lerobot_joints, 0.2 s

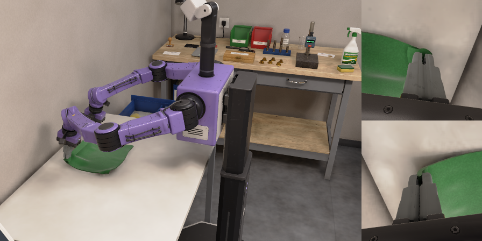R joints 85 6 80 59 -76 -84 -9, 627 -4 204, 23 0 -97, -97 0 -23, 5. L joints 79 42 91 80 -81 -85 -24, 624 231 203, 23 0 -97, 97 0 23, 3. Torso joints 744. Base. Camera -303 1505 1159, 26 -85 -46, -95 -30 2
{"right_j1.pos": 85.0, "right_j2.pos": 6.3, "right_j3.pos": 80.1, "right_j4.pos": 59.4, "right_j5.pos": -75.9, "right_j6.pos": -84.2, "right_j7.pos": -9.3, "right_grip.pos": 6, "left_j1.pos": 78.6, "left_j2.pos": 41.6, "left_j3.pos": 90.9, "left_j4.pos": 80.2, "left_j5.pos": -81.2, "left_j6.pos": -85.3, "left_j7.pos": -24.2, "left_grip.pos": 3, "t1.pos": 743.6, "forward.pos": 0.0, "left.pos": 0.0, "turn_left.pos": 0.0}

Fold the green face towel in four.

{"right_j1.pos": 87.4, "right_j2.pos": 8.9, "right_j3.pos": 82.5, "right_j4.pos": 64.9, "right_j5.pos": -70.5, "right_j6.pos": -90.8, "right_j7.pos": -5.4, "right_grip.pos": 7, "left_j1.pos": 81.3, "left_j2.pos": 44.0, "left_j3.pos": 92.0, "left_j4.pos": 84.7, "left_j5.pos": -74.8, "left_j6.pos": -93.2, "left_j7.pos": -20.3, "left_grip.pos": 0, "t1.pos": 744.4, "forward.pos": -0.1, "left.pos": 0.0, "turn_left.pos": 0.0}
